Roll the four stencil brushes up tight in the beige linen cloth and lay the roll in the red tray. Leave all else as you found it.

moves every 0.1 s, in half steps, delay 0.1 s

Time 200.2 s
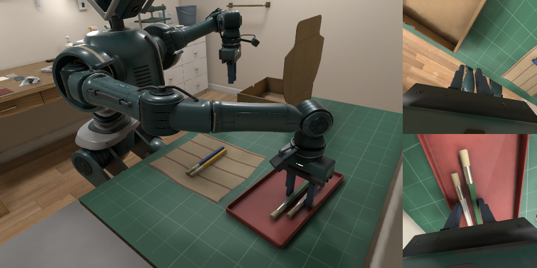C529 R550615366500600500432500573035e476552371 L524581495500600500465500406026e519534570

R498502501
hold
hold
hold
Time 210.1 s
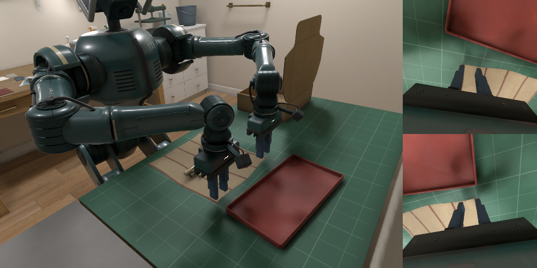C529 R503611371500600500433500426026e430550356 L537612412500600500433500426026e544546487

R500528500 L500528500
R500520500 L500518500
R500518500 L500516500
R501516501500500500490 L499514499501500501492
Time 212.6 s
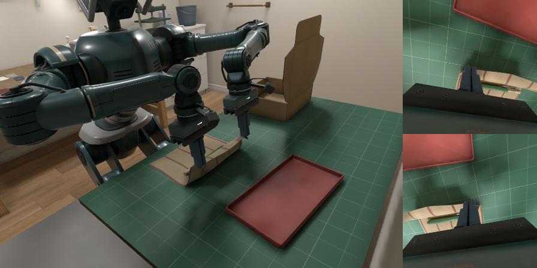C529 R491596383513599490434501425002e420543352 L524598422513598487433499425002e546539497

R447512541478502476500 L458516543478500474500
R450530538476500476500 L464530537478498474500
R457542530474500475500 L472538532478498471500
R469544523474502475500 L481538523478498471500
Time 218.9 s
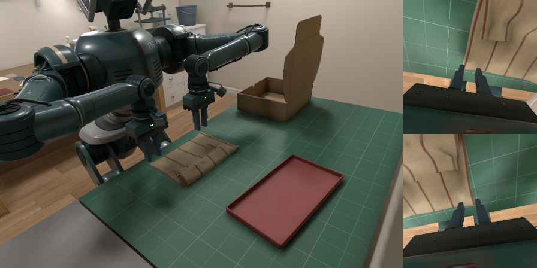C529 R456608411501600500433501425026e413548350 L491608454499600500434499425026e548543504

L500502500
hold
hold
R497502503 L499502501
R492512517 L490514510
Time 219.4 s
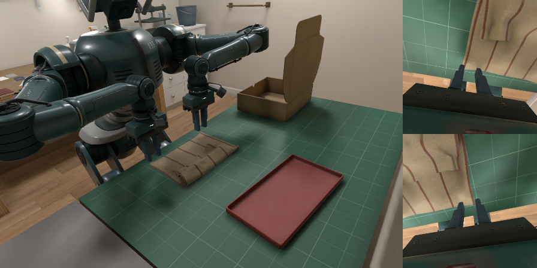C529 R456608411501600500433501425026e413548350 L491608454499600500434499425026e548543504

R486524531 L482528519
R489532526 L486534514
R496534510 L493534504
R500528500 L499528499
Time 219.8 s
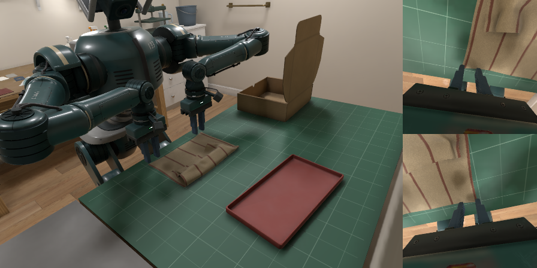C529 R454613415501600500434501425026e417551351 L489613456499600500434499425026e548546503

R500520500 L500520500
R501514501 L501516501
R501514501501500501491 L500514500500500500492
R503510503 L499510499
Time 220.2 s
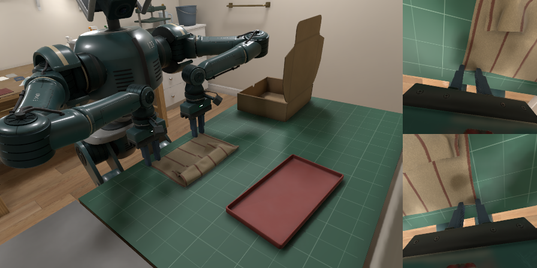C529 R454615415501600500434500425026e417553351 L488615456500600500434500425026e548548502

R504506507501500501490 L497506494500500503490
R504506507501500501492 L494504492500500503490
R506504508501500501492 L493504490500500503492
R506504506501500501495 L493504493
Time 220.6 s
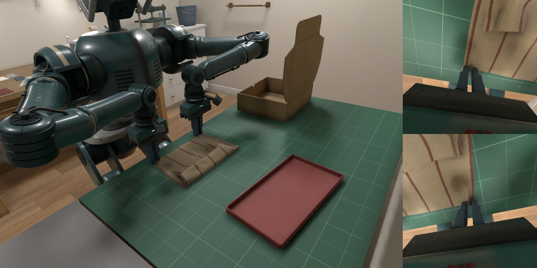C529 R455615416500600500434500425008e418554352 L488615456500600500434500425006e548548501

R506504506 L493502493500500500495
R504504504501500499495
R504504504 L497504494
L500504497
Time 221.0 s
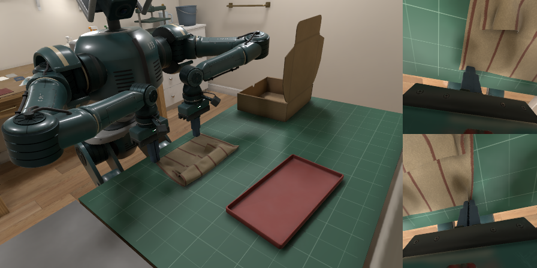C529 R456615417500600500433500425002e420554352 L487615455500600500434500425000e547549498

R500504500
L500504500
hold
hold
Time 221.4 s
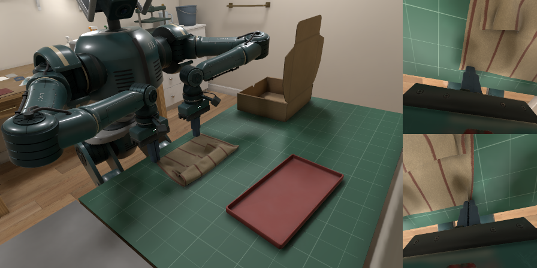C529 R456615417501600500434501425002e420554352 L487615455500600500434500425000e547549498

L500494500499502501510
L501488499499502501532
L503486497
L504490496
L504496499
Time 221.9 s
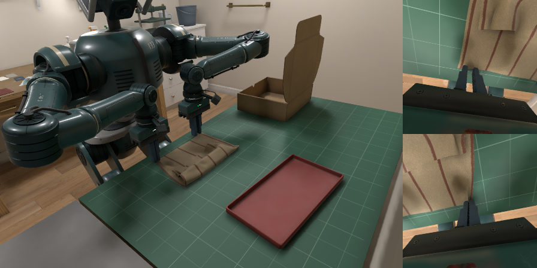C529 R456615417501600500434501425002e420554352 L487614455499600500433499426018e547548499

L503502500
hold
hold
hold
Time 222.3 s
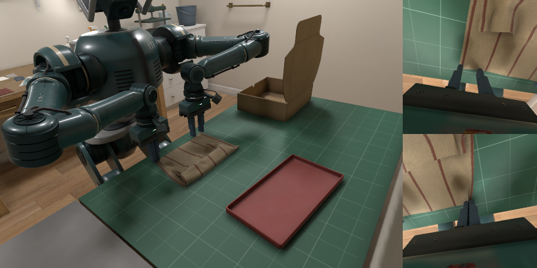C529 R456615417501600500434501425002e420554352 L488613454499600500433499426032e548547500

L500504500
L500510500
L500514500
L499514499
L499512499
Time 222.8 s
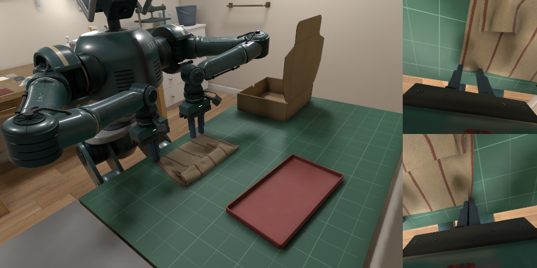C529 R456615417501600500434501425002e420554352 L488615454499600500433499426032e548549500

L500514500
L499512499500500500492
L497508497
L494506494499500501490
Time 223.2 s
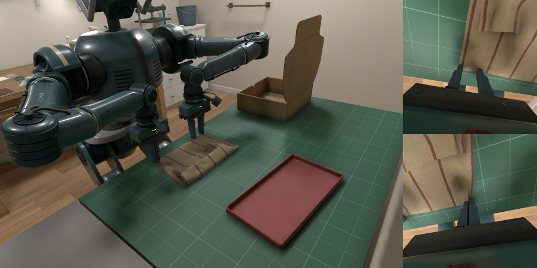C529 R456615417501600500434501425002e420554352 L487615454500600500433500426032e547549499

L494506494500500503493
L493506493500500503490
L493506493
L493506493499500501495
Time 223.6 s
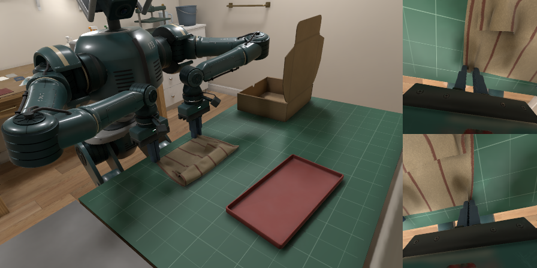C529 R456615417501600500434501425002e420554352 L487615453500600500433500426014e547549497

L493506493
L494506494
L494506494
L494506494
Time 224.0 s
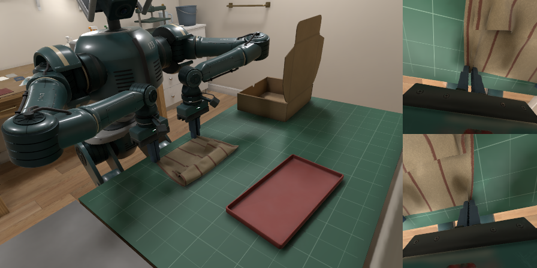C529 R456615417501600500434501425002e420554352 L486615453500600500433500426008e547549496

L494506494
hold
hold
L499506499
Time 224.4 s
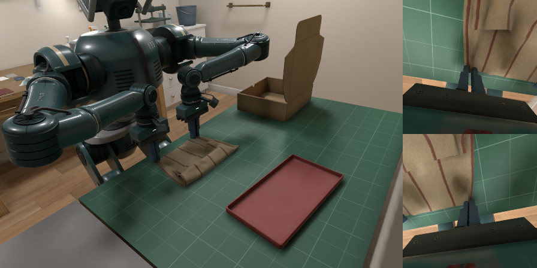C529 R456615417501600500434501425002e420554352 L485615452500600500433500426008e547549495

hold
hold
R503476494500500503500 L506474494
R507446487 L511444491
R514432480 L520428488
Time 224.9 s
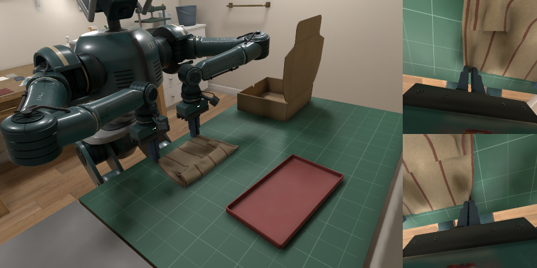C529 R456612417500600500434500425002e420553352 L486612451499600500433499426008e547548496

R519434477500500503500 L525430485501500501500
R525440471501500504500 L532436478
R529444467503500503500 L539440474503500503500
R535452464506500506500 L542448468506500506500
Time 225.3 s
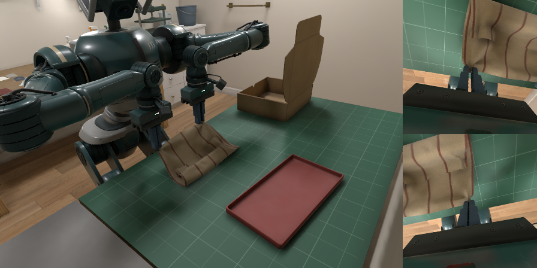C529 R461599411498600501433500425002e417545351 L492598448499600500433499426008e547540500

R540460461509500511500 L545456462510500510500
R545466460512500514500 L547464460513500512500
R545472460513500515500 L549470458513500515500
R546482458513500515500 L549482458513500515500e495500476
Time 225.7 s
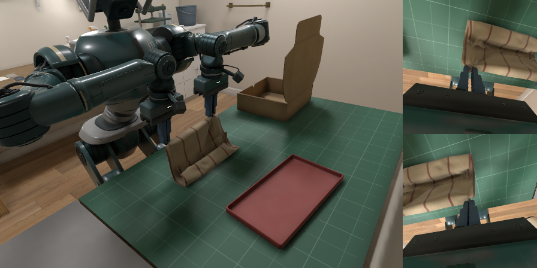C529 R469590403491599509434501425002e417542351 L501589440491599508433499426008e547538500

R550494457514500517500 L552492455516500515500e494502466
R552504455513500518500 L554502452516500515500e492508459
R549512455513500518500 L553510454514500517500e491514455
R545522460514500517500 L550522457514500517500
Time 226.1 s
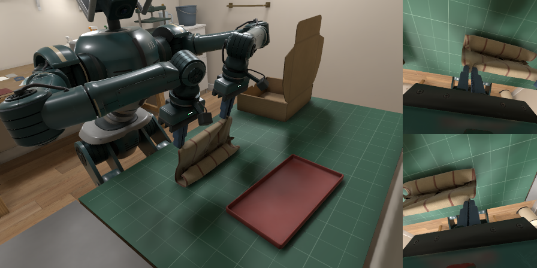C529 R480589394478596519434500425002e423544353 L512588430479596518433499426008e546539494

R542532462516500518500e544504520 L546532461517500517500
R538542467517500519500e547504523 L542544465519500518500
R533546471517500519500e549508525 L535550470517500519500e478524442
R522544480514500517500e543510525 L524546478514500517500e479514455
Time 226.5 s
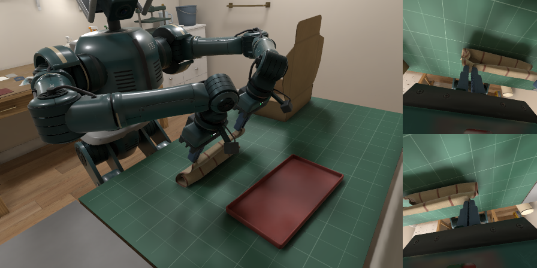C529 R488596387465588531434500425002e432546357 L521594422465589530433499426008e543544483

R514538488512500514500e534516522 L517540486513500512500e481520459
R510532493510500513500e529520519 L511534491510500510500e485522466
R506532494509500511500 L507534493510500510500
R503532497506500508500 L504534496509500508500
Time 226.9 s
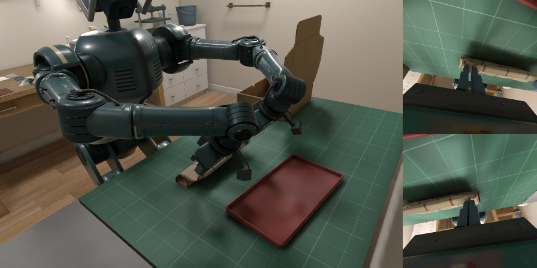C529 R491603384457581539434500425002e440549362 L524603419457582538433499426008e539548474

R500530500504500507500 L501534499506500506500
R501522501 L500526500
R503512503501500501518 L499516499501500501512
L497504497500500500500
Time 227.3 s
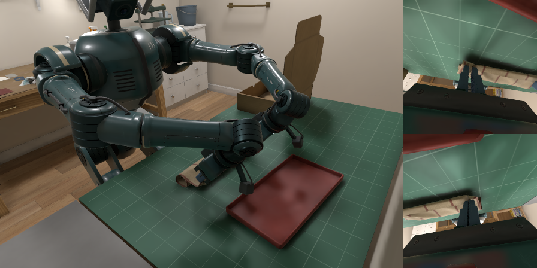C529 R491609384453578541434500425008e443554365 L524609419453579541433499426009e536553470

hold
hold
hold
R499498499 L501498501
R497498497 L503498503
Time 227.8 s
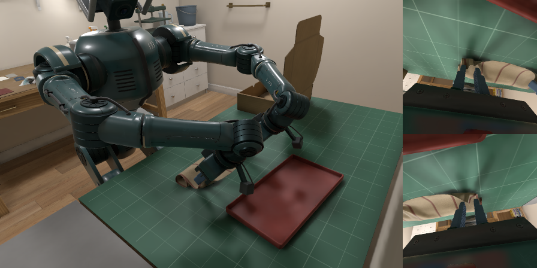C529 R491609384453578542434500425020e443554365 L524609419454579541433499426020e536553470

hold
hold
hold
R506482491486500486500 L508482497487500485500
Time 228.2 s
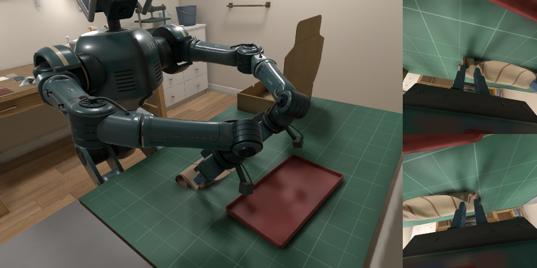C529 R491609384453578542434500425020e443553365 L525609419454579541433499426020e536553470

R508466486474504472540 L515466493475496471540
R503466491471524475540 L510466498478476471540
R493482502479546485540 L497482506488454478540
R487494507483562492540 L489494512494440483540
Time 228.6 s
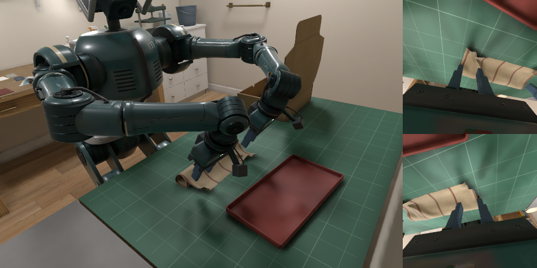C529 R491603382472591532422498437043e433546358 L526603419465591523446501416040e542546481

R483496512486568495537 L482496516497434486540e522482563
R480498512486570497500 L482498519498428487500e520480569
R480498512486570497500 L485498519498428487500
R480498512486570497500e442478483 L485498519497430489500
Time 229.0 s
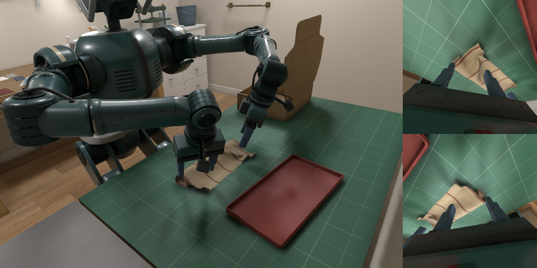C529 R488603384489594531403496476074e423544353 L523603422467594507487503401072e546543491

R479498510487572496500e446476487 L483500520497430489500
R478500509487572496500e449478490 L486500520497428486500
R479500507487570496500e455478492 L486498520497428486500
R479500507486570497500 L489498520498428487500
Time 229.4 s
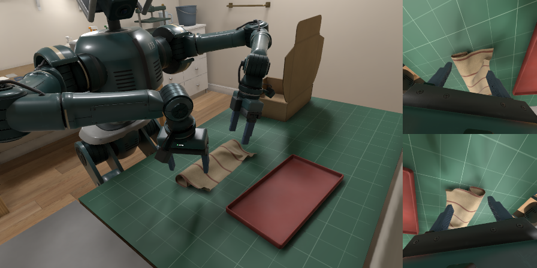C529 R484602387506597523404500526080e412540350 L520603426478597491537499407080e547540503

R480502506486568497500 L489500520497432489500
R485508505490552496500 L490508516497448492500
R489516503494534497500 L493516510500466494500
R496514501497516500500 L497516506501484499500
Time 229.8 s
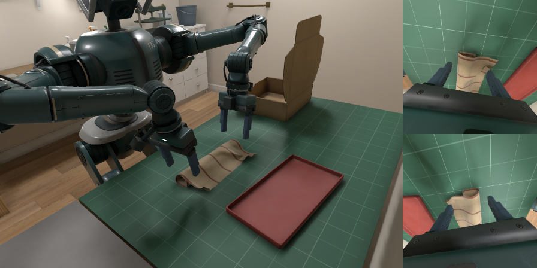C529 R480603388516598510423506563080e406536350 L518603430492598482571493430080e547536510

R497508500499506501500 L499510501
hold
R500502500
hold
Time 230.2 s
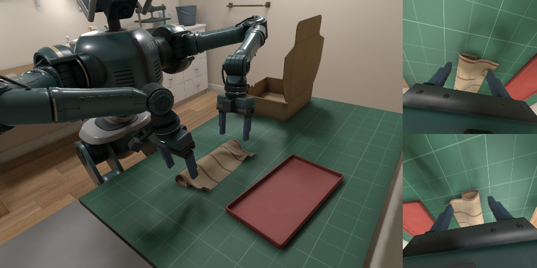C529 R480605388516598508426507567080e406536350 L517605430493598482574493433080e547537509

hold
R500502500 L501502501
R504516499 L503516500
R507530496500498500500 L507530498500498500500
R506538497 L506536497
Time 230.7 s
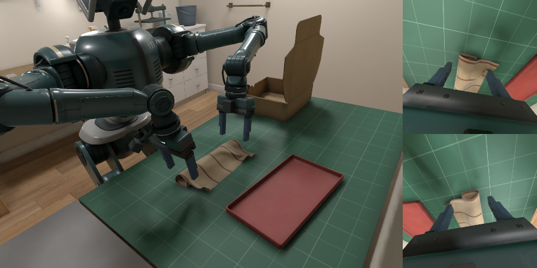C529 R480606388516598508426507567080e407537350 L518606430493598482574493433080e548537509

R503534500 L501534499
R501526501 L500528500
R500518500500500500485 L500518500499500499485
R500510500 L500510500
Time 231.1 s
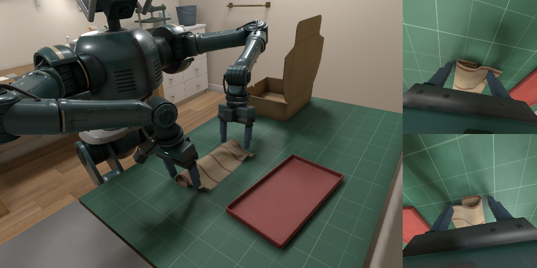C529 R481613387516598508425506566080e408540349 L518613430493598482575494434080e548541508

R500506500500500500471 L500504500500500500472
L501502499
R503502497500500500473 L501500499500500500475
hold
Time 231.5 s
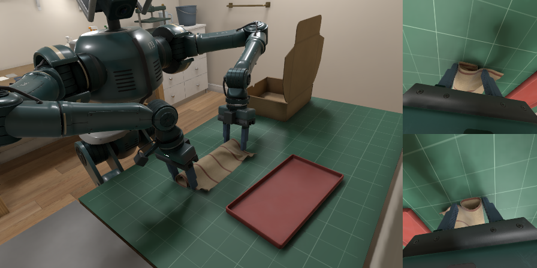C529 R481615388516598508425506566052e409541349 L518615430493598482575493434051e548541508

R501500499501500499490 L500500500500500500490
R500500500501500499490 L500502500500500500490
R500502500500500500490 L501502499500500500490
R500502500500500500490 L500502500500500500490
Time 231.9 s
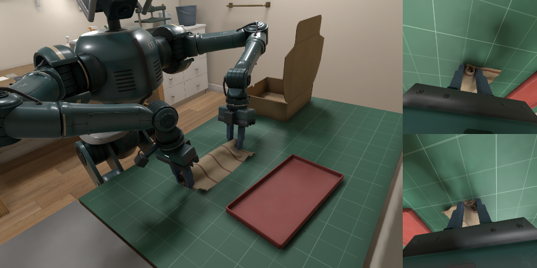C529 R481615387516598509425506566025e408541349 L518615429493598482575493434025e548541508

R499502501500500500490 L500502500500500500490
R500504500500500500492 L500504500500500500493
R501502499500500500493 L501504499500500500494
R501502499
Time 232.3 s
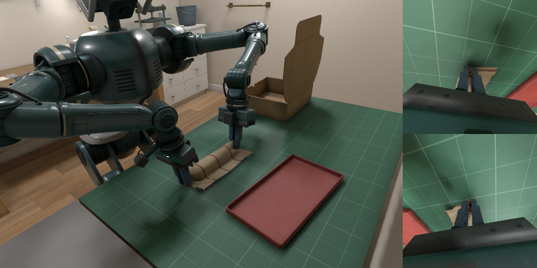C529 R481615388516598509425506566008e408542349 L518615429493598482575493434008e548542508

L500504500
hold
hold
hold
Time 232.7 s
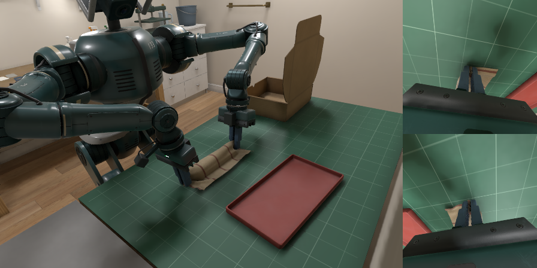C529 R481615387516598509425506566007e408542349 L518615429493598482575493434006e548542508

hold
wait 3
R500484500 L501484499
R503466497 L503464497
R511456491500502500500 L513454490
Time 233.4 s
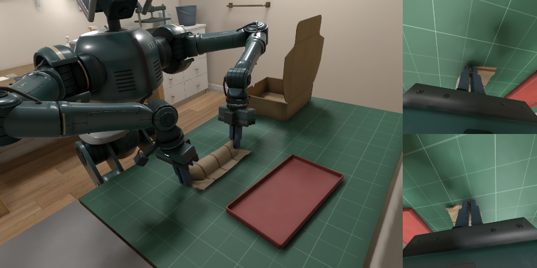C529 R481613387516598509425506566007e408541349 L518613429493598482575493434006e548541508

R524460484500502503500 L525462483500502500500
R545474471501504504500 L550476465500504500500
R564490459504506504500 L571490449501506499500
R573500453504508504500 L581498442501506499500
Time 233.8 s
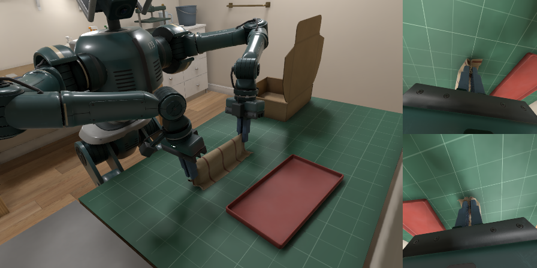C529 R488606383515598510427504568007e411538350 L526607424493598482573493432006e548539507

R574502452504508504500 L584500442500506500500
R576500453504506504500 L585500443500508500500e492506448
R574502452503506503500e561508523 L584502442500508500500
R566502452503506503500e557508524 L574502443
